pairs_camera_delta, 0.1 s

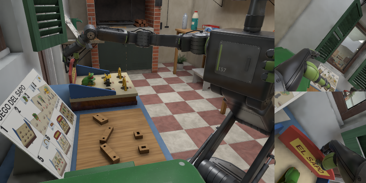R -373 -148 1092, -17 73 66, -94 8 -34, 6, tips 16 33 125, 21 55 125, 3 54 125, -12 53 122, -27 55 109. L 237 -48 322, -73 -24 64, 66 -1 75, 96, tips 15 12 123, 21 -106 124, 4 -106 125, -13 -107 122, -28 -104 102. Base. Camera 518, 1 -91 -41

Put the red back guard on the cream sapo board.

R: position x=+0 y=+1 z=+0 grip=-6 thumb thumb_x=-2 thumb_y=+25 thumb_z=-10 index index_x=-1 index_y=-14 index_z=-6 middle middle_x=+1 middle_y=-9 middle_z=-5 ring ring_x=+0 ring_y=-1 ring_z=+0 little little_x=-1 little_y=+0 little_z=+0 | L: position x=+0 y=+0 z=+0 rotation rx=+0.1 ry=+0.0 rz=+0.0 | base forward=+0 left=+0 turn_left=+0.0
